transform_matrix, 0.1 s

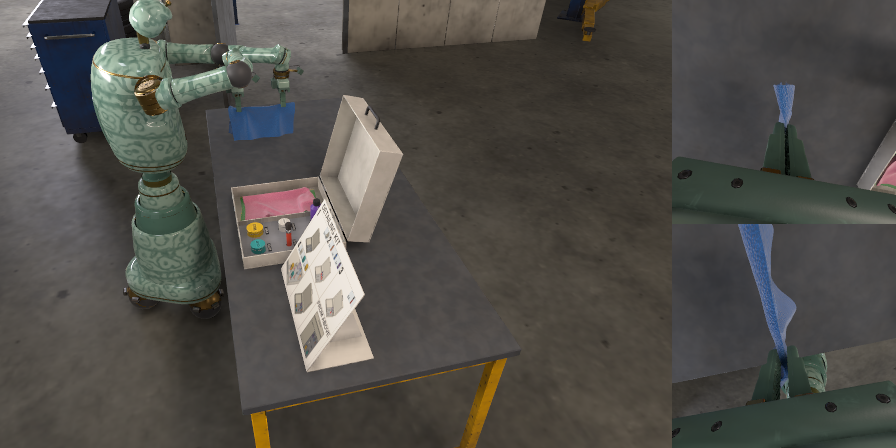R 389 -18 229, -1 -1 -100, -8 -100 1, 10. L 581 -32 230, 0 0 -100, -8 -100 0, 2. Base. Camera 111 -2032 1160, 27 74 -61, 94 -33 1
right matrix: 0.997 -0.079 -0.012 0.389 -0.079 -0.997 -0.005 -0.018 -0.012 0.006 -1.000 0.229; gripper: 0.010
left matrix: 0.997 -0.081 -0.002 0.581 -0.081 -0.997 0.005 -0.032 -0.002 -0.004 -1.000 0.230; gripper: 0.002
base: 0.000 0.000 0.000

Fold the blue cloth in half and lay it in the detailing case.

right matrix: 0.997 -0.079 -0.012 0.389 -0.079 -0.997 -0.005 -0.019 -0.012 0.006 -1.000 0.229; gripper: 0.007
left matrix: 0.997 -0.081 -0.002 0.580 -0.081 -0.997 0.005 -0.032 -0.002 -0.004 -1.000 0.231; gripper: 0.000
base: -0.004 -0.047 0.000
